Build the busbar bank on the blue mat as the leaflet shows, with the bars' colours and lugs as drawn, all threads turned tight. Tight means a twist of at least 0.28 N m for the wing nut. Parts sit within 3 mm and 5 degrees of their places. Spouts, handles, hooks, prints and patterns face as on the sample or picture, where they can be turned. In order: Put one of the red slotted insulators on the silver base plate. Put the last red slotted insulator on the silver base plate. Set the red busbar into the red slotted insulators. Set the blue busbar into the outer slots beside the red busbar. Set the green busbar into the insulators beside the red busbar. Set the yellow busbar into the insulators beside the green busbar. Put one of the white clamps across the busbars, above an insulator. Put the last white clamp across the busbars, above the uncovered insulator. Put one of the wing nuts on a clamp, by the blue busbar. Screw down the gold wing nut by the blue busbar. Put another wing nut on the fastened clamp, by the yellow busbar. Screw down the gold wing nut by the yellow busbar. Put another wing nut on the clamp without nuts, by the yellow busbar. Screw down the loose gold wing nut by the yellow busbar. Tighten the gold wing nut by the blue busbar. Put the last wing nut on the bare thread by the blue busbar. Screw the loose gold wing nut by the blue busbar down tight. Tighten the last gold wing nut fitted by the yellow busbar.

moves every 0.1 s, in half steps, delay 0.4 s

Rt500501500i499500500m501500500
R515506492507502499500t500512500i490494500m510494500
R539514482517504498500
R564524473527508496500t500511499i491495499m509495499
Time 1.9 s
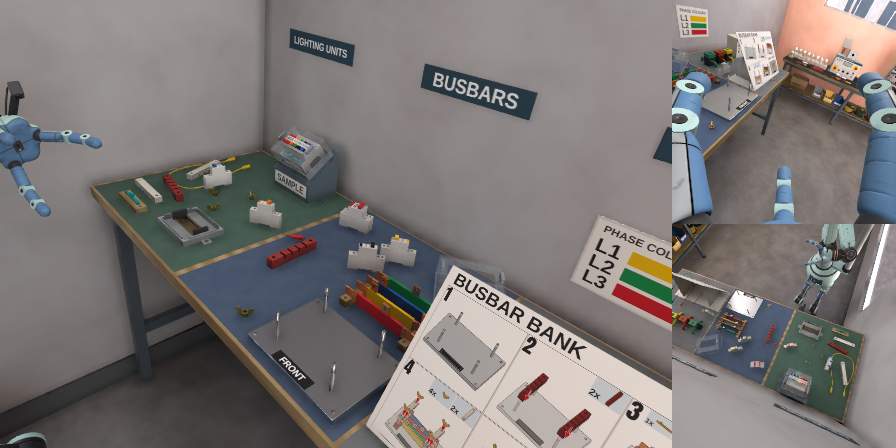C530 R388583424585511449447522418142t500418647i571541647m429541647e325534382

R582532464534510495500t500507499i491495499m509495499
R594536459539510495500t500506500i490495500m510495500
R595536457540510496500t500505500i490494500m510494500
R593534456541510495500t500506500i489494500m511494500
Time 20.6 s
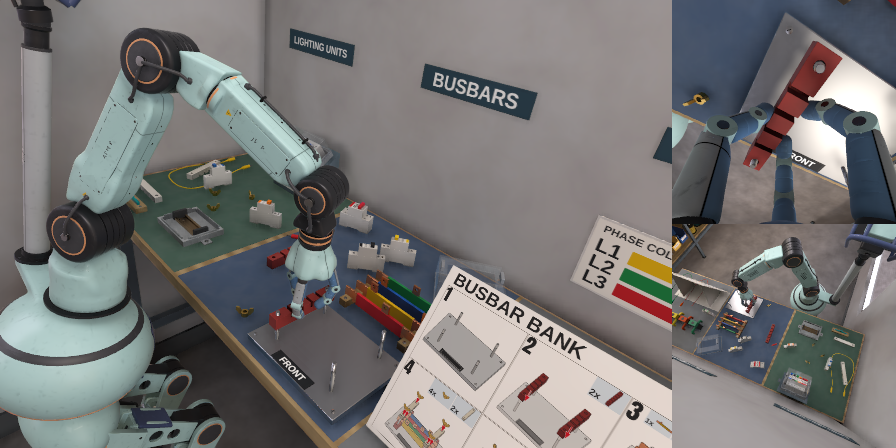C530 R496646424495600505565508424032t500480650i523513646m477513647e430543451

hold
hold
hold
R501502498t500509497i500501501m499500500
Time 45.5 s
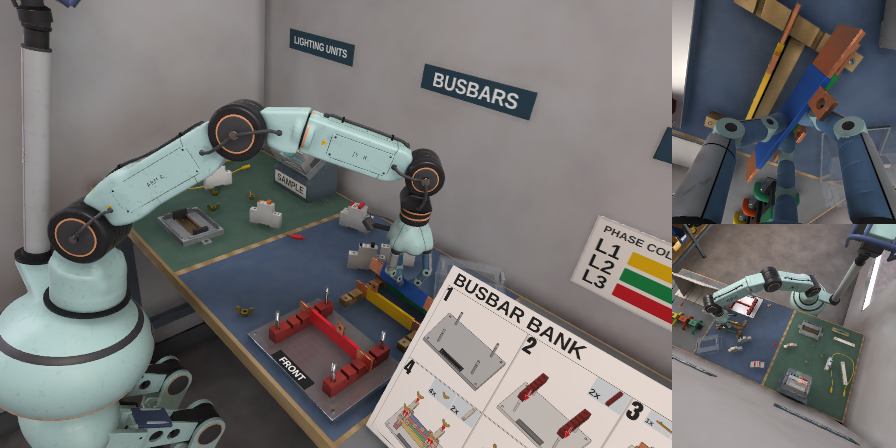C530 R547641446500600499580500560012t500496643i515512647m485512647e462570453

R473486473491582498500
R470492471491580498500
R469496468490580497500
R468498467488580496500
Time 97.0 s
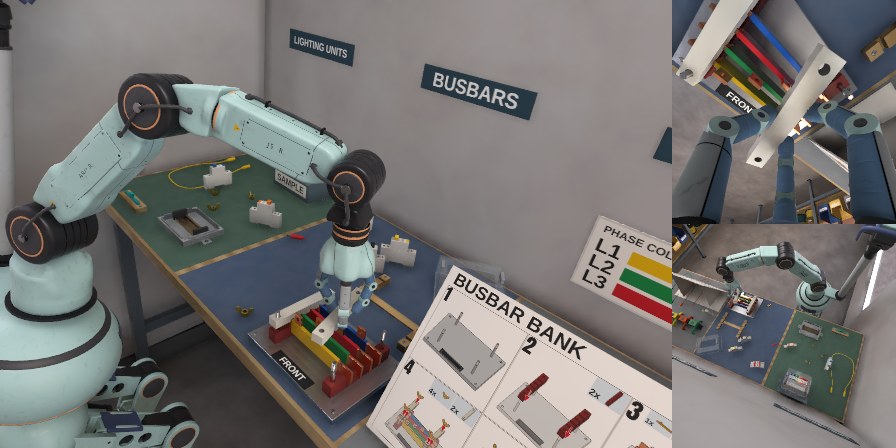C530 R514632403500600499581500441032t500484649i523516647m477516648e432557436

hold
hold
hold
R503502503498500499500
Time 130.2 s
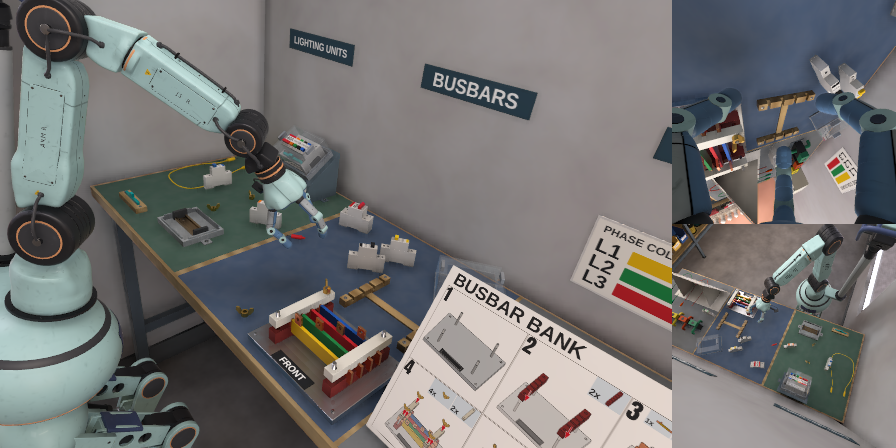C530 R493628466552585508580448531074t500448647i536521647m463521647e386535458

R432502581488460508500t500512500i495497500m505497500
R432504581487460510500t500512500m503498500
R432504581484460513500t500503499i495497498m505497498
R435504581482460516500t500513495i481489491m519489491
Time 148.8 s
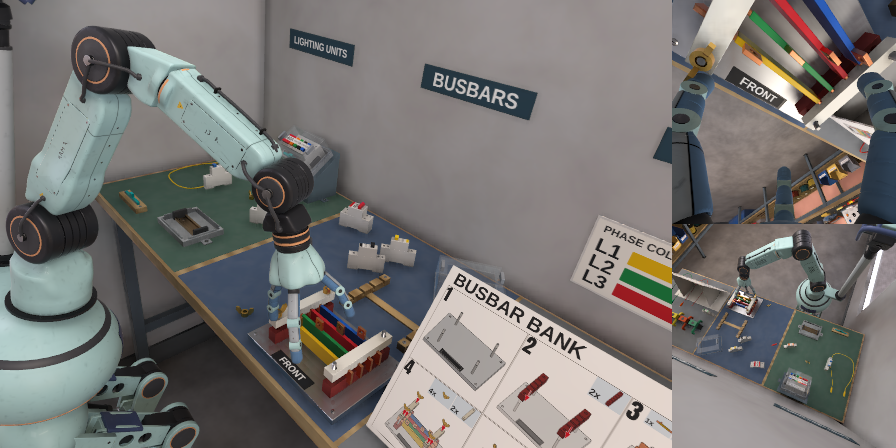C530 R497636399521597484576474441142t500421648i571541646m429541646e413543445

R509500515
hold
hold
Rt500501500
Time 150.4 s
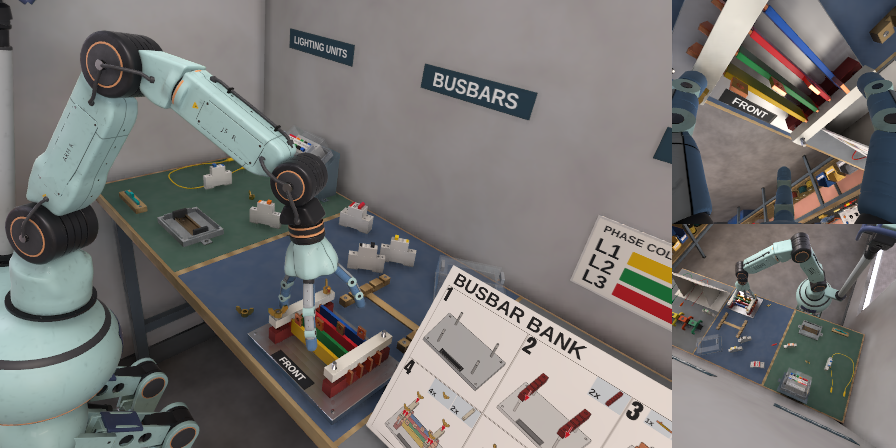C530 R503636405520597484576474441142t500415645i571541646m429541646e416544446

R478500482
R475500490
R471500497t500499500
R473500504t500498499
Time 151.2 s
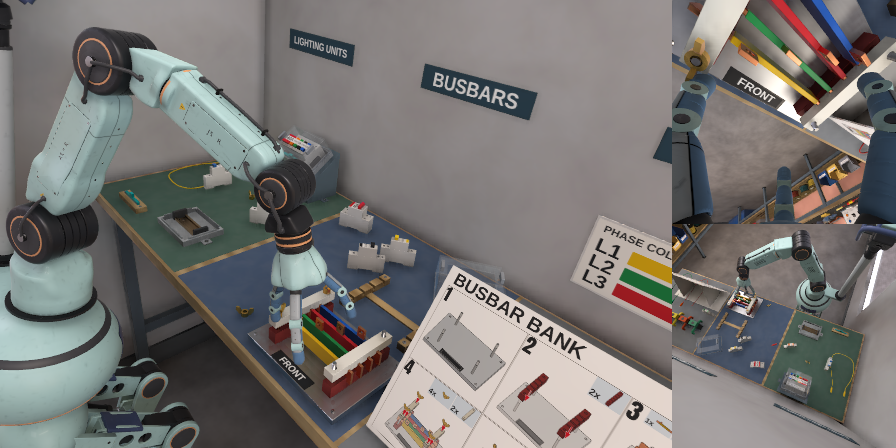C530 R497636399521597484576474441142t500422648i571541646m429541646e414543444

R508500525t500496498
R515500523
R521500519t500497499
R526500513
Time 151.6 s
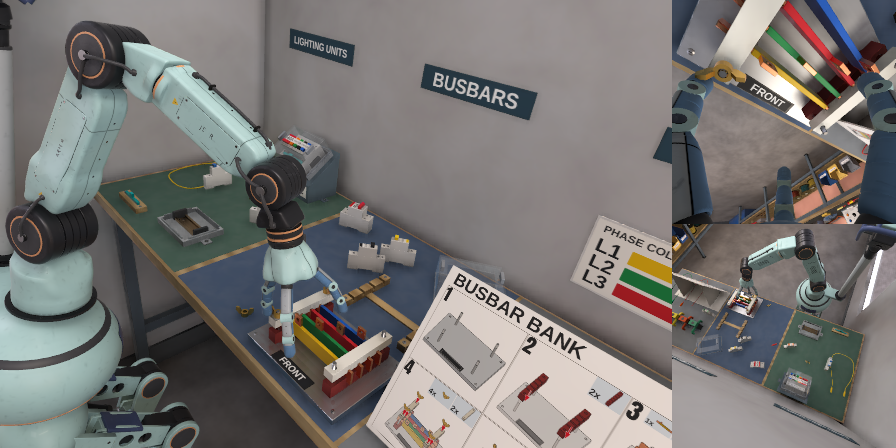C530 R494636402520597484576474441142t500419647i571541646m429541646e410542446

R527500504
R527500496t500502501
R523500488
R518502481t500504502
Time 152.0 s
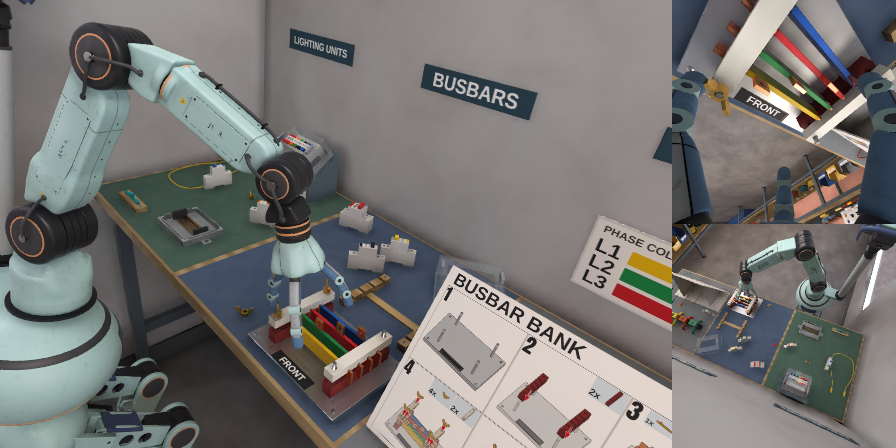C530 R498636407520597484576474441142t500415645i571541646m429541646e411542447

R510500478t500505502
R502500476
R493500474t500506502
R486500476t500506502
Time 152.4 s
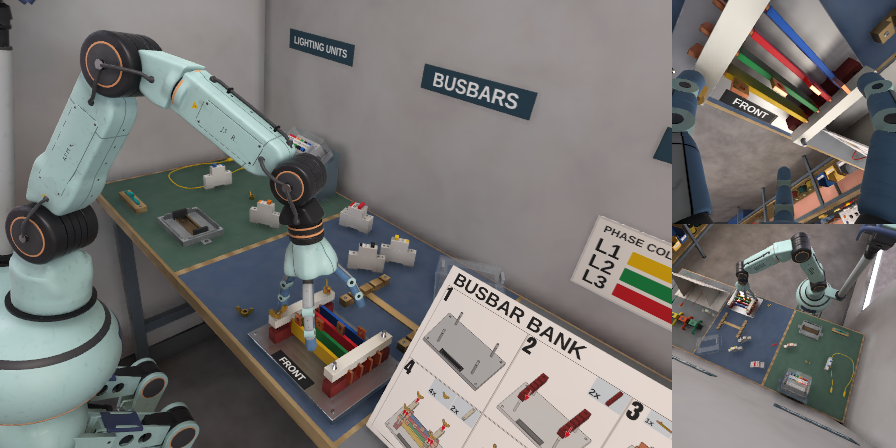C530 R503636406520597484576474441142t500414645i571541646m429541646e416544446

R479500481t500504502
R473502489
R471502495t500499500
R473500504t500497499
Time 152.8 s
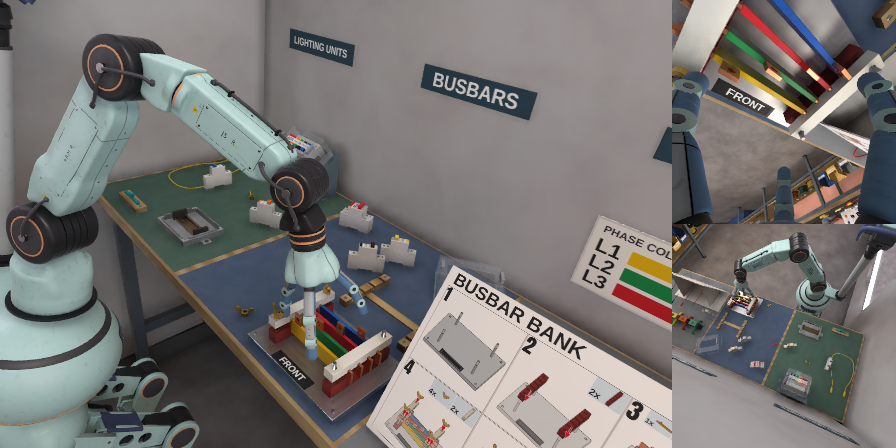C530 R503636401520597484576474440142t500418646i571541646m429541646e417545444

R478500511t500496498
R488498508t500494498
R497494500t500493497
R503486497t500491497
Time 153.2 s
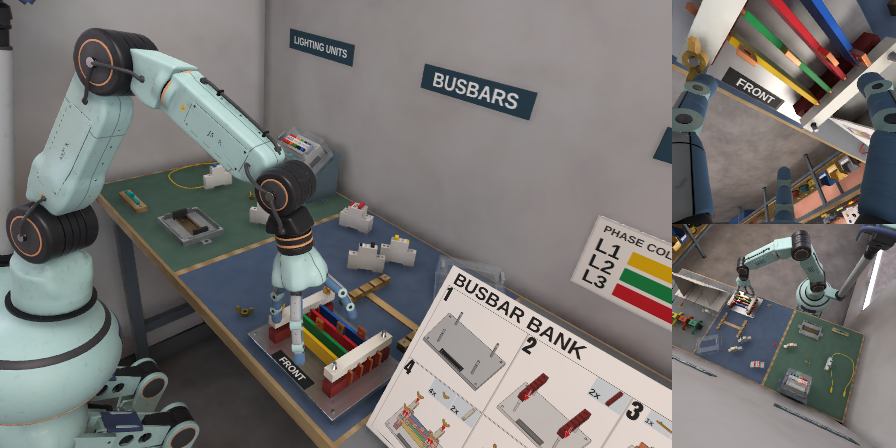C530 R498636398521597484576474440142t500423649i571541646m429541646e414544444

R505476497t500492496
R507472498t500492497
R504476498
R503486500t500499500
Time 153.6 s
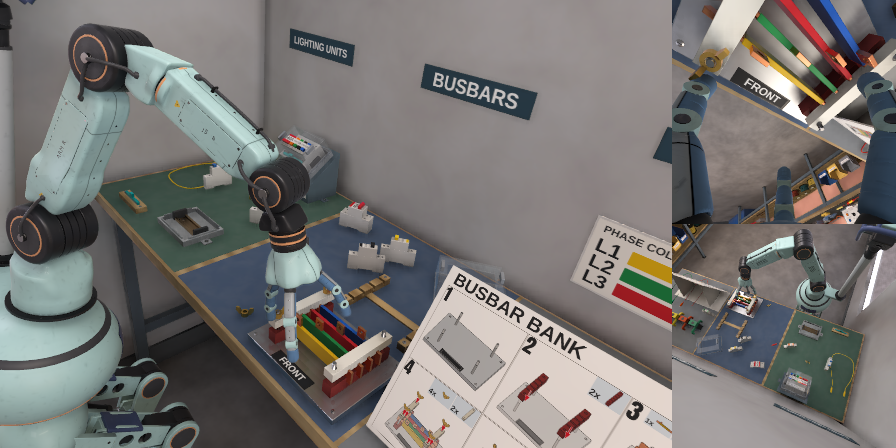C530 R496636399521596484576474441142t500422648i571541646m429541646e412542445

Rt500503501
Rt500504501
Rt500503501
R500500500500496500500t500507501i494497500m506497500
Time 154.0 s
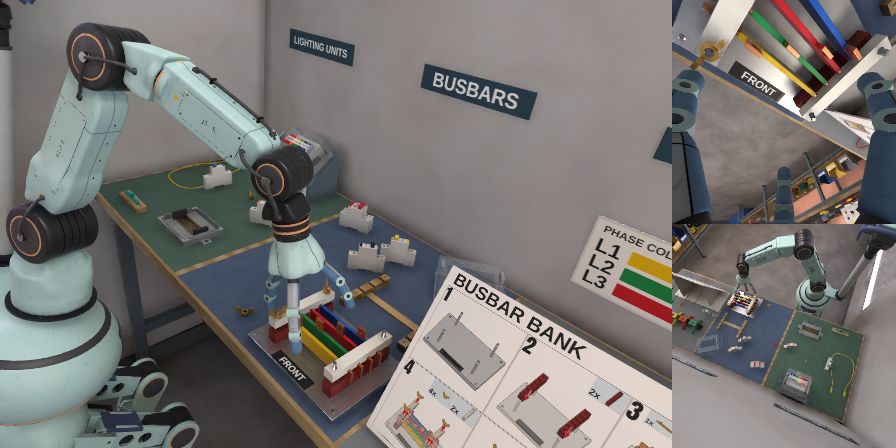C530 R497630399520597484576474441142t500413645i571541646m429541646e411542445

R496500502499478504500t500513500i489494500m511494500
R492500507498454509500t500513500i489494500m510494500
R488502511496430512500t500510500i490494500m510494500
R485502516496414515500t500506500i490494500m510494500
R483502517496410517500t500505500i490494500m510494500
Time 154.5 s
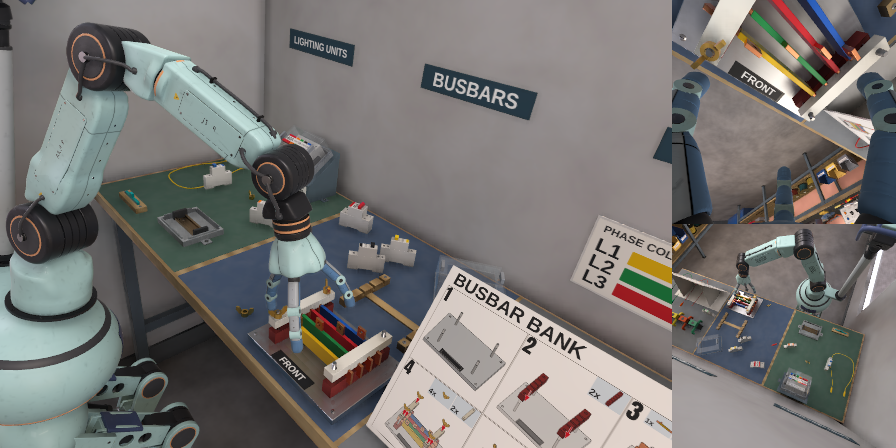C530 R497630399520597484577474441142t500417646i571541646m429541646e411542445

R483502515496406517500t500505500i490494500m510494500
R485502516496406517500t500506500i490494500m510494500
R485502516496406515500t500508500i490494500m510494500
R483502517498406512500t500509500i490494500m510494500
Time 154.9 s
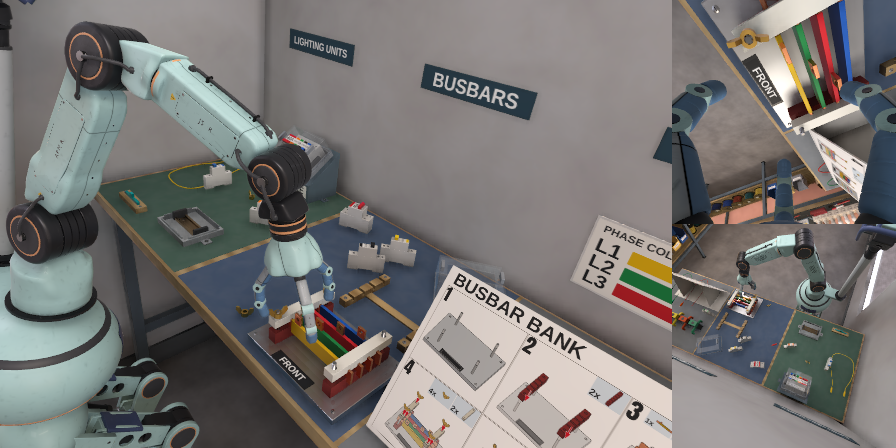C530 R495630401518598491597481486115t500433647i556532647m444533647e411542445

R483502517502406510500t500509500i490494500m510494500
R483502515504404508500t500509500i490494500m510494500
R483502515506406505500t500509500i490494500m510494500
R485502516509406505500t500511500i489494500m511494500
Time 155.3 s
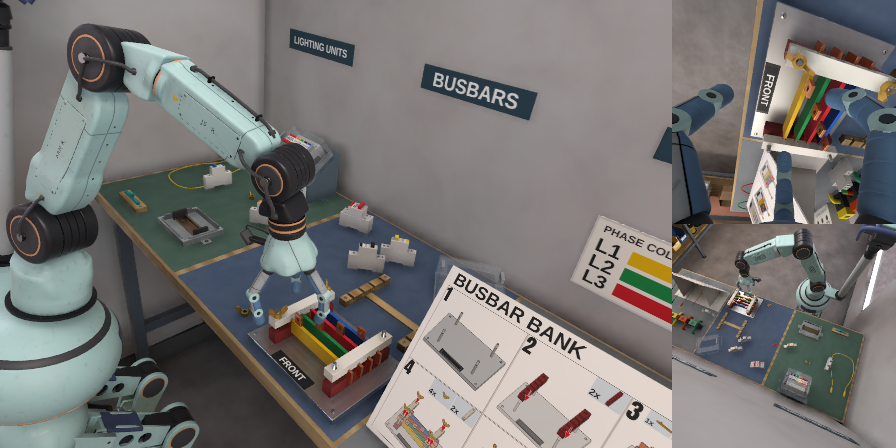C530 R491631405510599498584493554092t500440647i544525647m456526647e412542444

R485502516509404505500t500512500i489494500m511494500
R485502516510406503500t500512500i490495500m510494500
R485502516510412503500t500512500i495497500m505497500
R488502511507430503500t500512500i497498500m504498500
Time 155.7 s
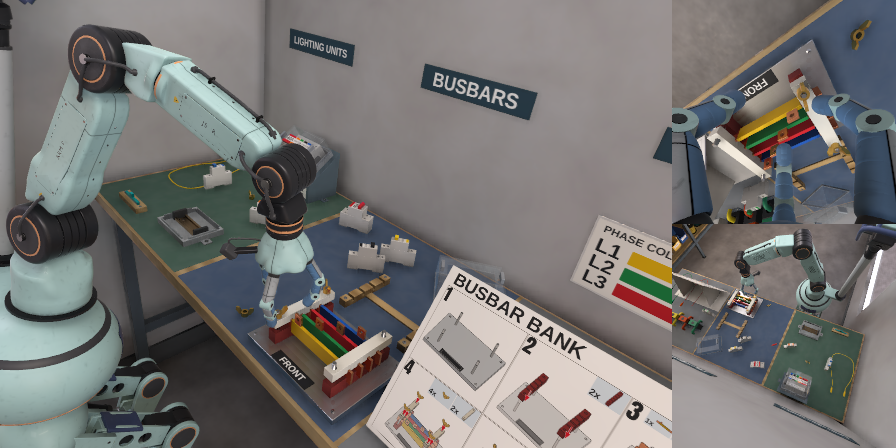C530 R487631409503600505527494596067t500452647i532519647m467519647e412543443

R492502509504452501500t500504500i498499499m502499499
R496500505503474500500t500508497i487492494m513492494
Rt500505500i499500500m500499500
Rt500511497i489493495m512493495
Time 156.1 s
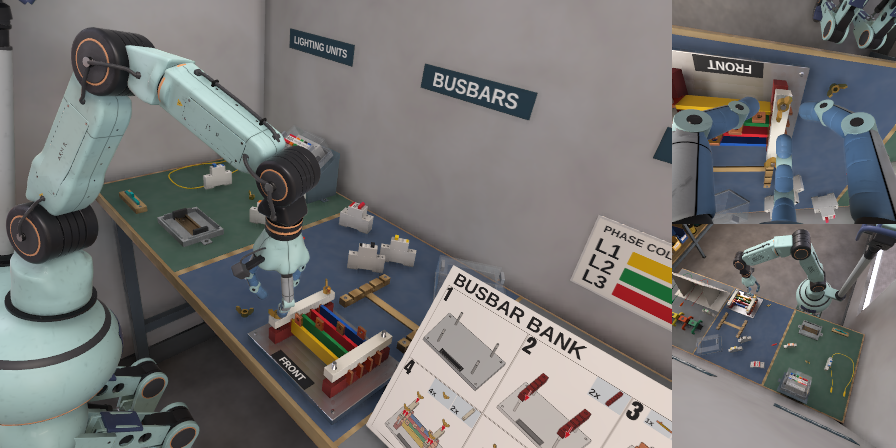C530 R483632413494599512459487590040t500466647i521513647m478513647e414544443

Rt500520491i480488487m521488487
R499504502t500501501i503502502m497502502
R493518502t500497502i505503503m495503503
R488532506500502503500t500491506i512508507m488508507
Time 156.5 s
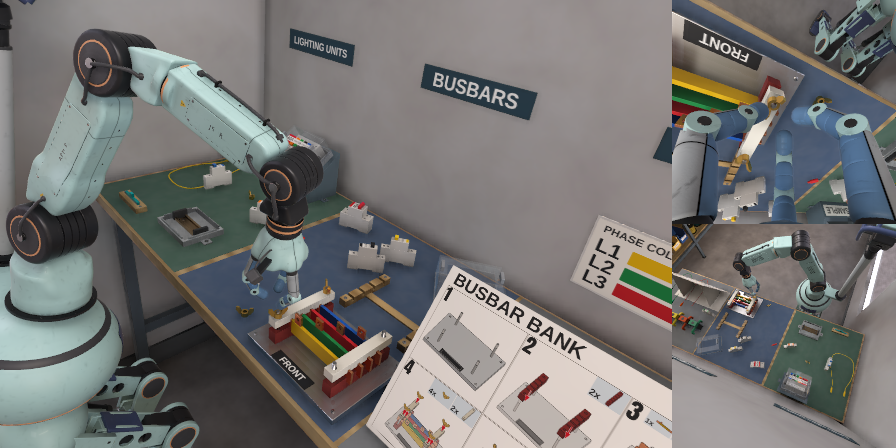C530 R482632414491599512439485578022t500476645i514508644m486508644e415544443

R489536504t500496502
R497532500500500500500m495503502
R500518500
hold
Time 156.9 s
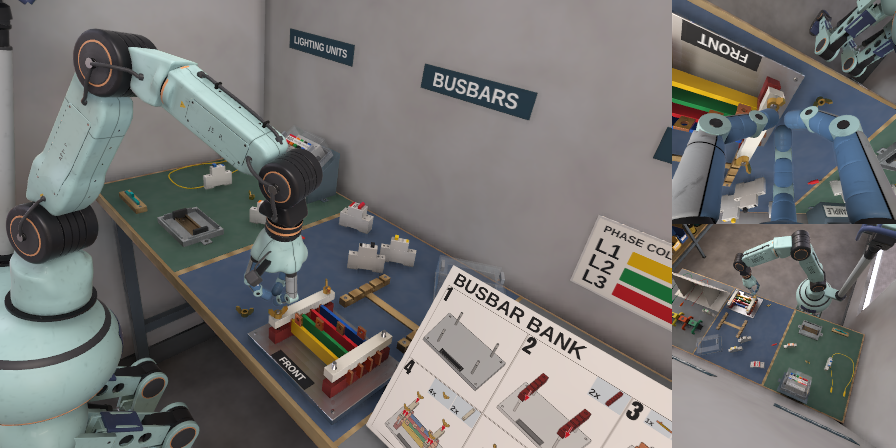C530 R481634414491599512439485578012t500483644i511506643m489506644e414544443

hold
hold
R499500502500508500500
R499500504500524500500
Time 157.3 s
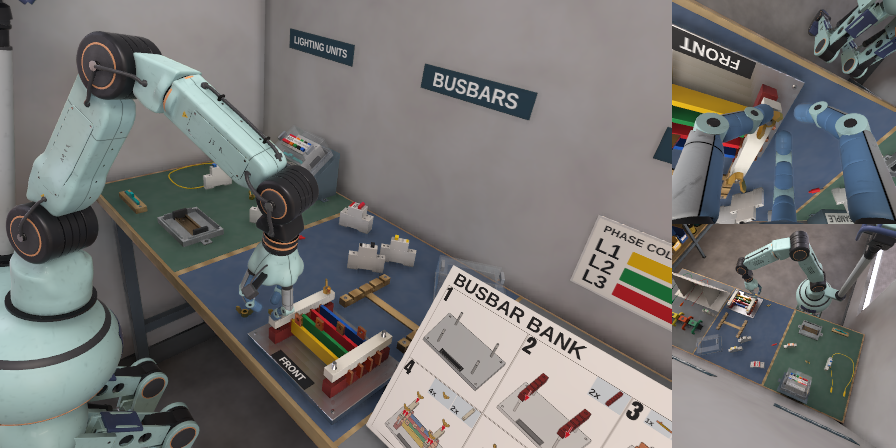C530 R480640414490599512440484578025t500479646i518510647m482510647e416545443

R499500507500536500500
R498500509500538500500
R500500510500538500500
R500500510500538500500
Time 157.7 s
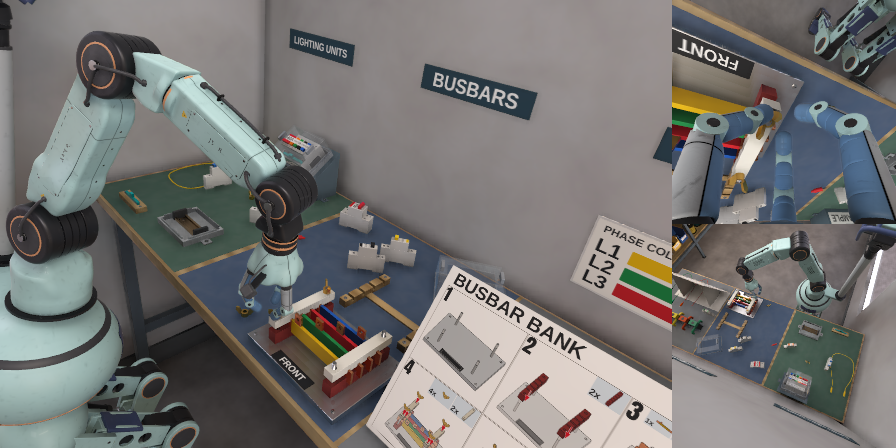C530 R480640415491599513444484581026t500479646i518510647m482510647e416544443

R501500511500536500500
R501500511500538500500
R501500511500538500500t500505499
R503502513500536500500
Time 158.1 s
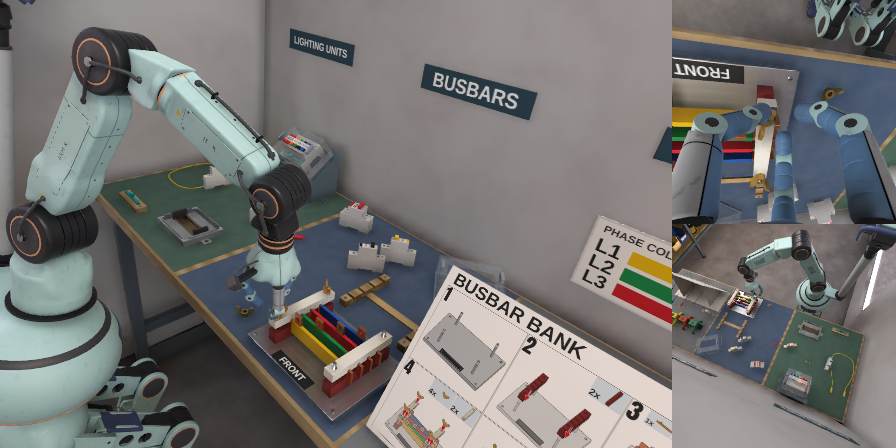C530 R480640417495599515469484594027t500477647i518510647m482510647e414543443

R504502511500538500500t500507498
R505502509502538501500t500508498
R505502509502538501500t500509497
R507502508500538500500t500510497
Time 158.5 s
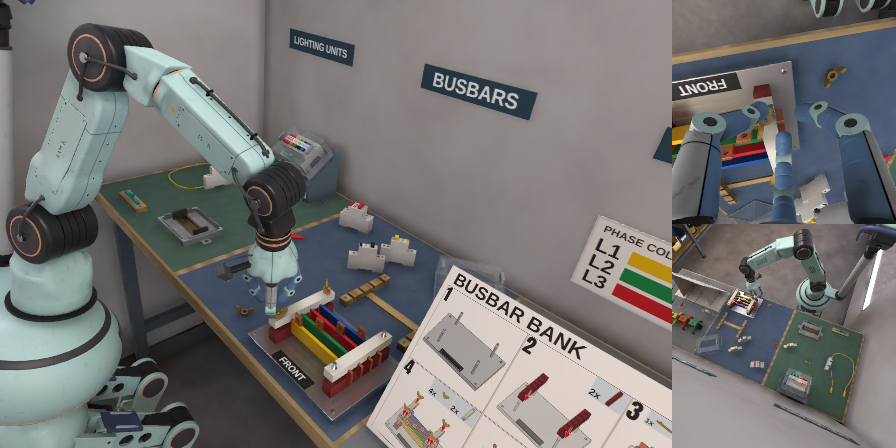C530 R481640418499599515497485599029t500475648i518510647m482510647e412542445

R507502508501538498500t500511497
R507502508501538498500t500512496
R508502509500538500500t500512496
R509502508500536500500t500512496
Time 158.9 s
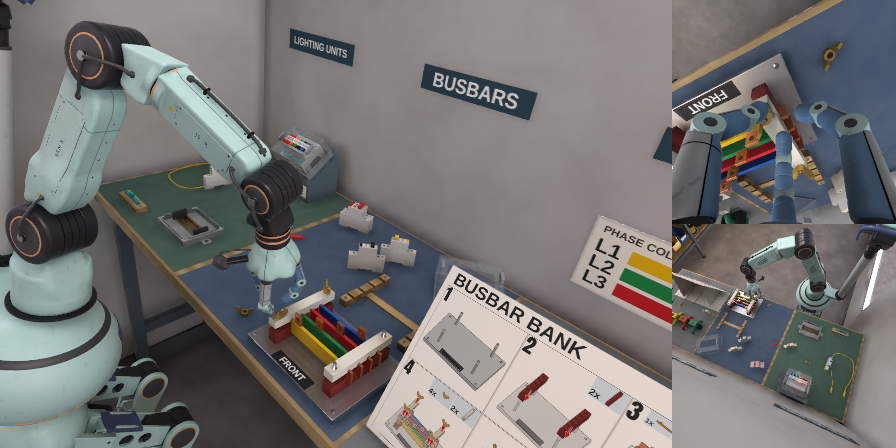C530 R482640419503599514526485595029t500475648i518510647m482510647e411542446

R509502508501538498500t500513495
R511502509501538498500t500514495
R512500507503536500500
R513500506501538498500t500514494
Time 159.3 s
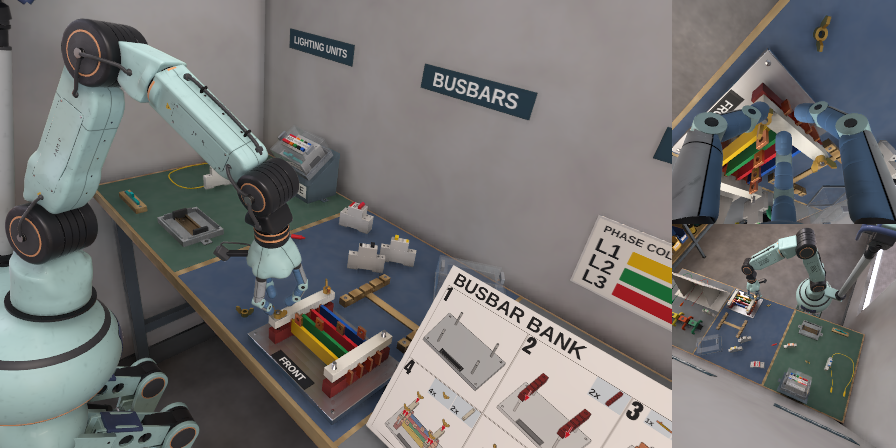C530 R483640419508599512552486584028t500475648i518510647m482510647e409541447

R513502506501538498500t500515494
R513500506501538498500t500516494
R515500504500538500500t500516494
R515500504498538499500t500517493
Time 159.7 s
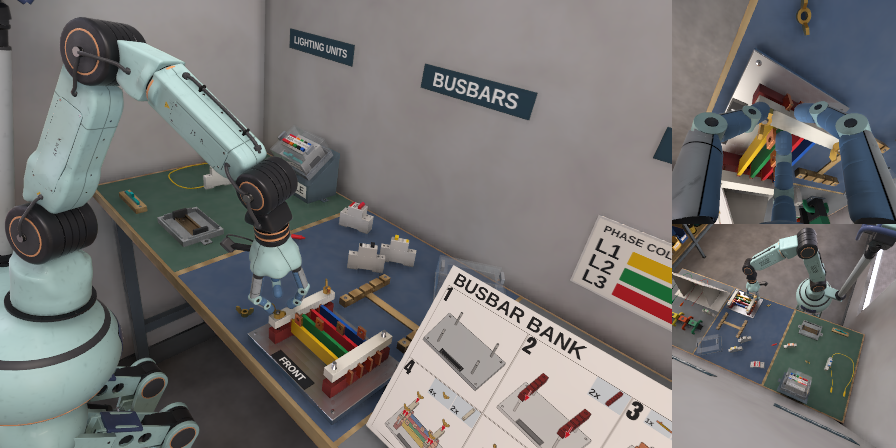C530 R484640419511599510574485566028t500476648i518510647m482510647e408541447

R515500504500538497500
R515500504501538498500t500518493
R516500503501538498500t500519492
R517500501500536497500
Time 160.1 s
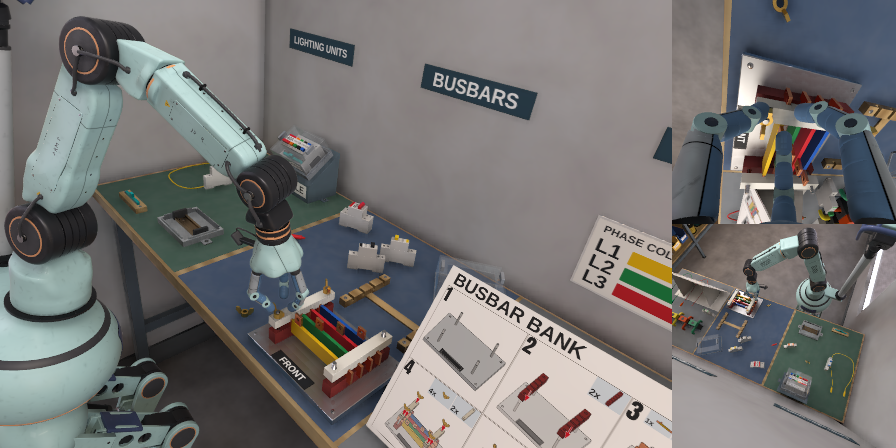C530 R486640419513599506590486542028t500476648i518510647m482510647e408541448

R517500501500538497500
R517500501500538497500t500520491
R518500499500538497500t500521491
R518500497500538497500
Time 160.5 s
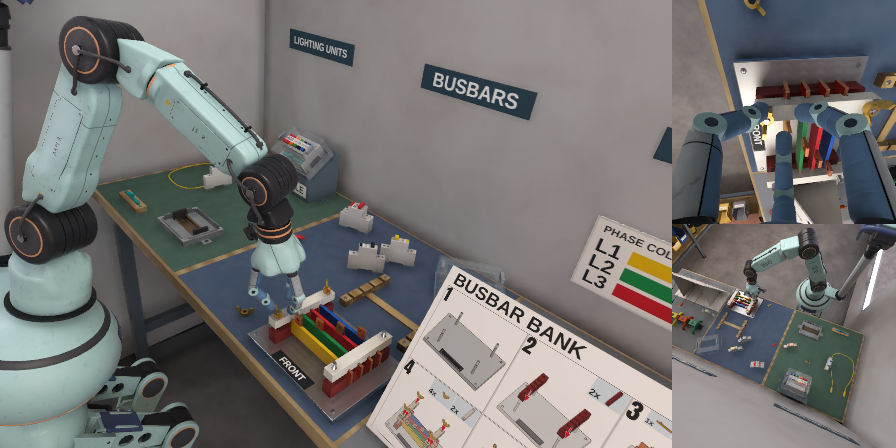C530 R487640418514599502598486515028t500476648i518510647m482510647e408540448

R518500497500538497500t500522490
R518500497500538497500
R519500495500540497500t500523490
R521500494498540496500t500523489
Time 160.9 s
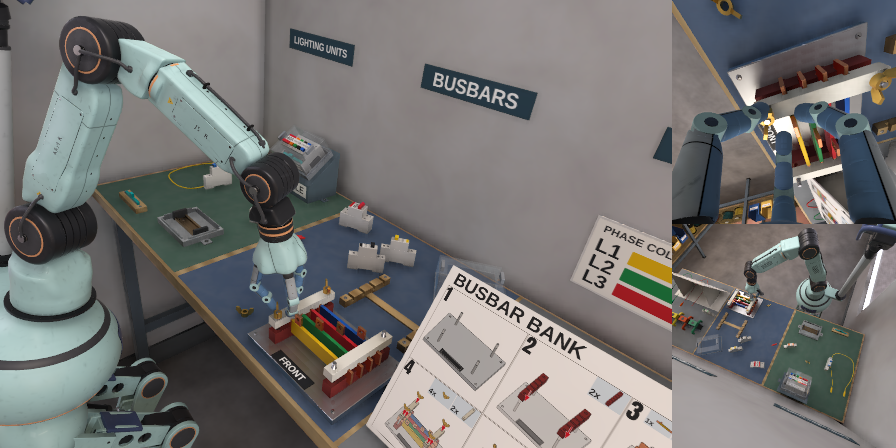C530 R487640417514599498598486487028t500476648i518510647m482510647e408540449

R521500494498538496500t500524489
R521500494498538496500t500524488
R520500491498540496500t500525488
R519500489498538496500
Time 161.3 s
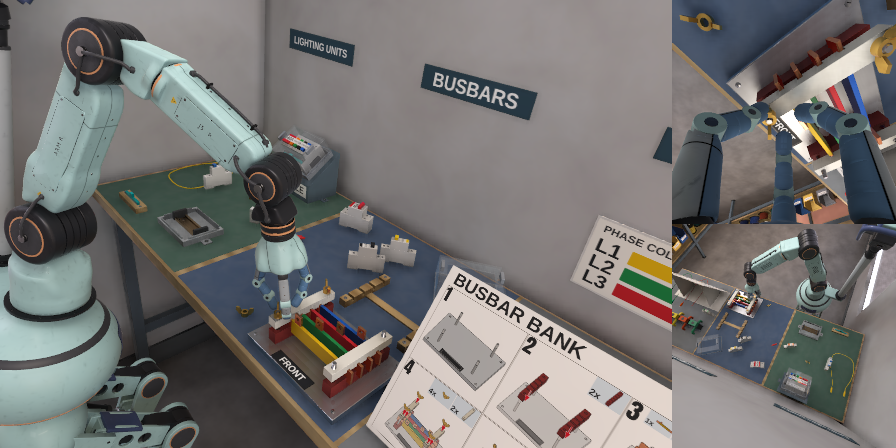C530 R487640416512599494590486459028t500476648i518510647m482510647e409541449

R520500488498538496500t500526487
R520500488498540496500t500527487
R521500486498540496500
R521500486498540496500t500528486
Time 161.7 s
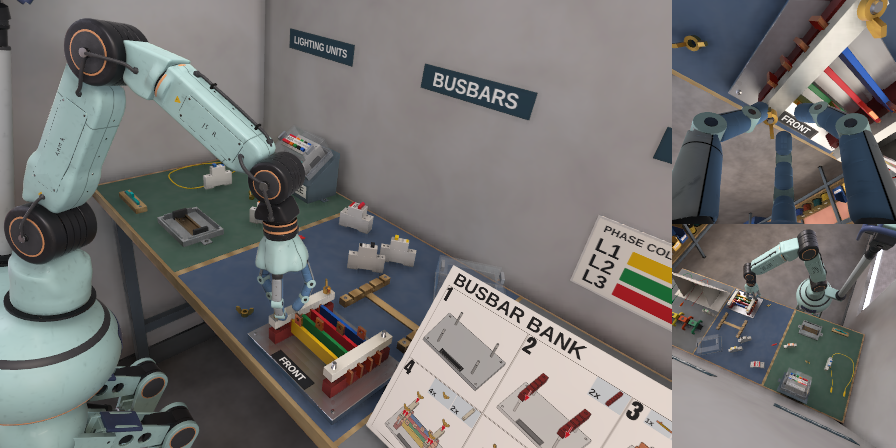C530 R487640415510599490575486435028t500476648i518510647m482510647e409541449

R504502498500496500500
Rt500529486
Rt500526486
hold
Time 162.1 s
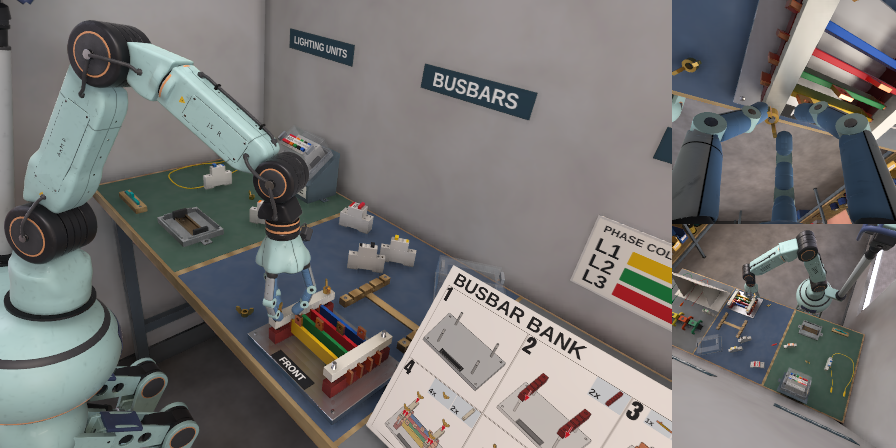C530 R487640414506599487554486417028t500476648i518510647m482511647e411542449

Rt500523488m500497500
Rt500522488
Rt500520488i502502500m498497499
R508500496t500519489m497497499
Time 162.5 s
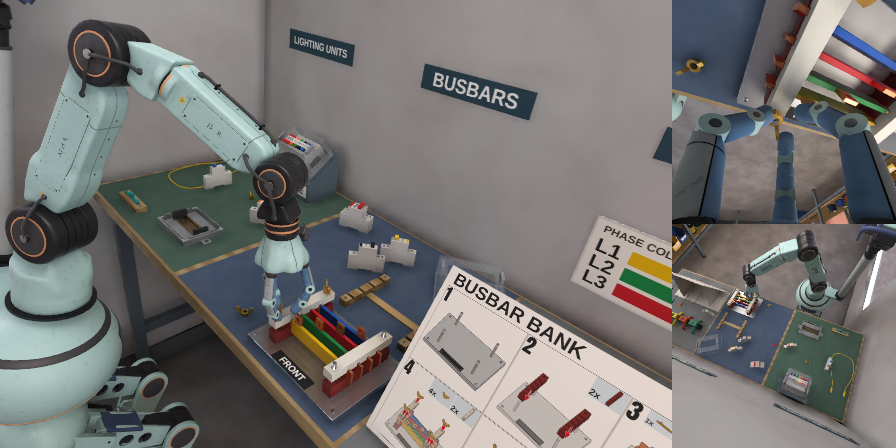C530 R486640415506599488558487420025t500482646i518510647m482513647e410542449

R503498503498498499500t500518489m497496499
R498480506500492500500t500517490
R488458511500482503500t500515491m497494500
R464454532501452506500t500512493
R438472555502420510500t500493504m499497500
R430496562503406513500t500483509m501502500
